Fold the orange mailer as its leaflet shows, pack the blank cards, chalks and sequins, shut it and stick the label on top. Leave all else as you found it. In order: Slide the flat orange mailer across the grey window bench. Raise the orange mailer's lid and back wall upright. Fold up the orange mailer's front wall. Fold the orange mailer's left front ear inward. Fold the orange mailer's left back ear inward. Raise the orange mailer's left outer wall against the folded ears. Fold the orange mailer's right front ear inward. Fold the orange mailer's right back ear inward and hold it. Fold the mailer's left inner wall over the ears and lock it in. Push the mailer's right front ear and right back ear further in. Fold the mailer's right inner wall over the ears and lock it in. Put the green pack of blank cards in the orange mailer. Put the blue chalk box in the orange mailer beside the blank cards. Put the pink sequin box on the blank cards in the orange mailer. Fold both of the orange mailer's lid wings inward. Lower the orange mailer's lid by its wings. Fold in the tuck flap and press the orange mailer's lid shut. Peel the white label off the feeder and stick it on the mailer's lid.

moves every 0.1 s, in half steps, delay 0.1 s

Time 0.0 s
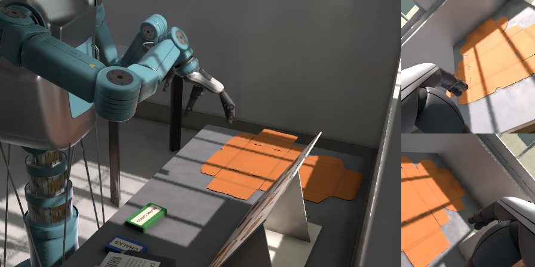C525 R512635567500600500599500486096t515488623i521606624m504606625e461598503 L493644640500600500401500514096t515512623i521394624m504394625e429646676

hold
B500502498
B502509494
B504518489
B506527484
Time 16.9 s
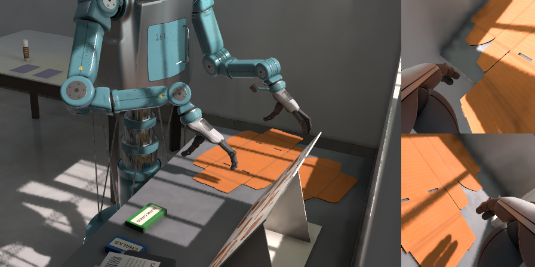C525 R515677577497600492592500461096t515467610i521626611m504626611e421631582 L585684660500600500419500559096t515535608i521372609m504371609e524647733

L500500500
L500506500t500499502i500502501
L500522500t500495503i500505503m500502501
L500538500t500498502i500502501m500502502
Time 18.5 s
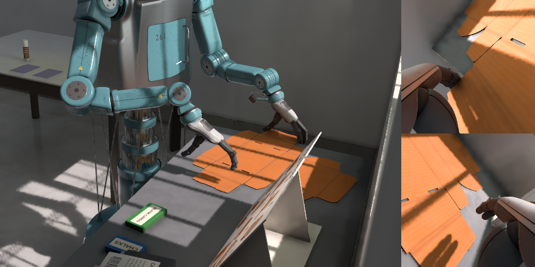C525 R515677577496600492592500461096t515467610i521626611m504626611e421631582 L585693660500600500419500559096t515532611i521382617m504380617e522648733

Lt500494504i500503501
Li500504502m500501501
Lt500496502i500505503m500502501
Lt500495502i500506503m500503501
Lt500494503i500508504
Lt500493503i500509504m500503501
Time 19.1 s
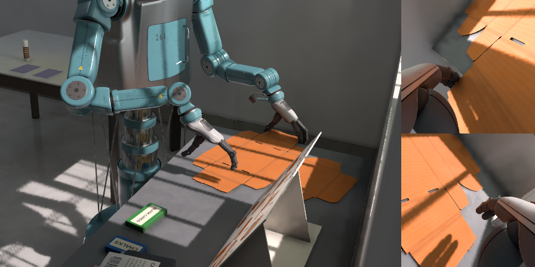C525 R515677577497600492592500461096t515467610i521626611m504626611e421631582 L585693660500600500419500559096t516526615i521383617m504383617e522648733

Lt500493503
Lt500492504i500510504m500502501
Lt499492504i499511505m500502501
Lt499491504i499512505
Li499513505m500502501
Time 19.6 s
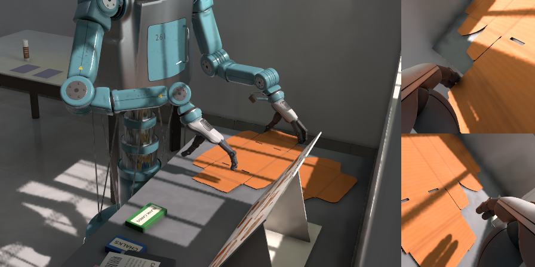C525 R515677577497600492592500461096t515467610i521626611m504626611e421631582 L585693660500600500419500559096t515525616i521382617m504385618e522648733

hold
hold
L480500509500496500500
L461500518500492500500
L449502523500490500500
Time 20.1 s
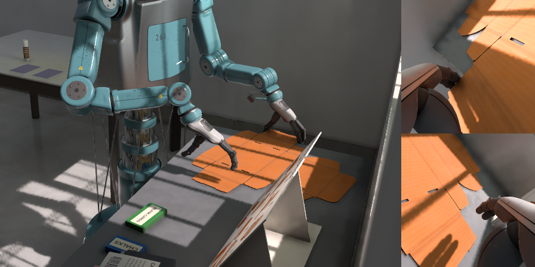C525 R515677577496600492592500461096t515467610i521626611m504626611e421631582 L581693662500600500418500557096t515524616i521382617m504385619e518649735

L447502522500488500500t500494502i500513505
L448500520500488500500e463504527
L448500520500490500500e475500534
L450500521500490500500e470500531
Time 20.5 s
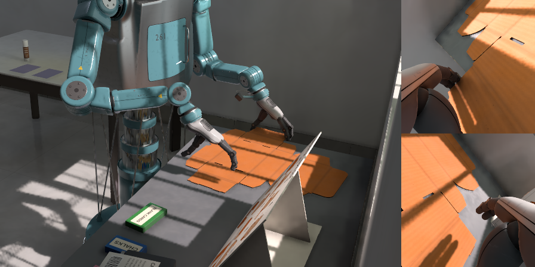C525 R515677577497600492592500461096t515467610i521626611m504626611e421631582 L570693667500600500413500550096t516523616i521382617m504385619e510650741

L448502520500490500500
L446502519500490500500
L450500517500490500500t498495502i500514506m500503501e464498520
L470500510e485498517
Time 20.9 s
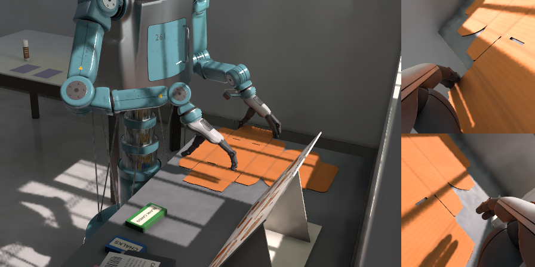C525 R515677577497600492592500461096t515467610i521626611m504626611e421631582 L560693671500600500410500543096t516523616i521382617m504385619e501650745

L490500505e498500508
hold
L500502500500500500500
Li499515506
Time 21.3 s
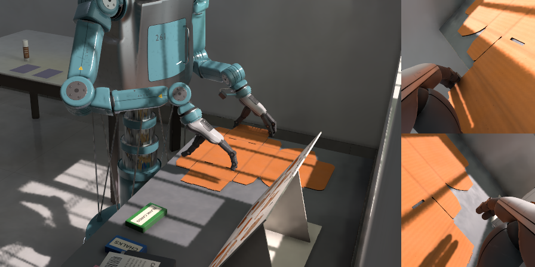C525 R515677577497600492592500461096t515467610i521626611m504626611e421631582 L558693672500600500409500542096t516523616i522382617m504385619e501650746

Lt499497501i500508503m500502500
Lt501500500i500499500m499500500
Lt499501499i500499499m500499499
Lt498502499i500499499m500498499
Lt499503498i500499499m500498498
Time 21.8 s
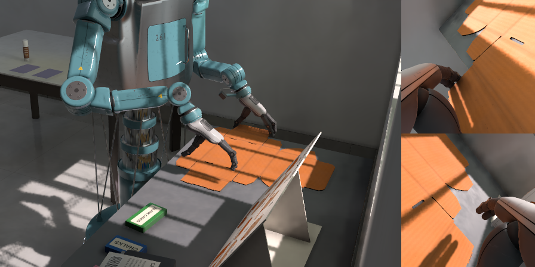C525 R515677577497600492592500461096t515467610i521626611m504626611e421631582 L558693671500600500409500542096t515525616i522379615m504383618e501650746

Lt500503498i500498499m500497498
Lt499509493i500492493m500491494
Lt500510491i500491492m500489492
Lt500507493i499494493
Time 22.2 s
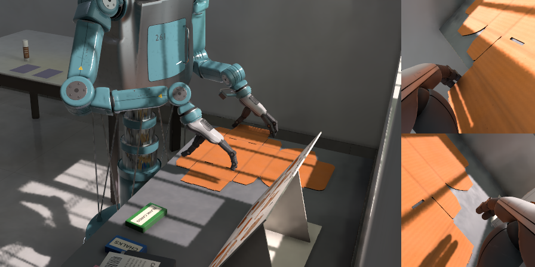C525 R515677577496600492592500461096t515467610i521626611m504626611e421631582 L558693671500600500409500542096t514534609i522372610m504374612e501650746

Li499498497
hold
Lm500499499
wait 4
L500490500
L500472500
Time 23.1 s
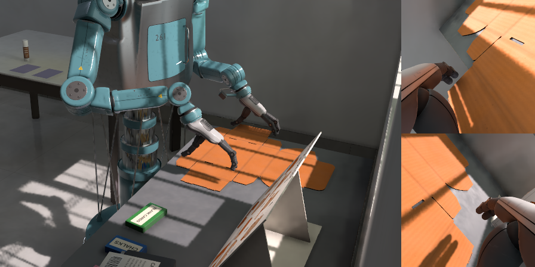C525 R515677577496600492592500461096t515467610i521626611m504626611e421631582 L558693672500600500409500542096t515536606i521370607m504370608e501650746

L501456503
L504448509
L507442516
L512438523
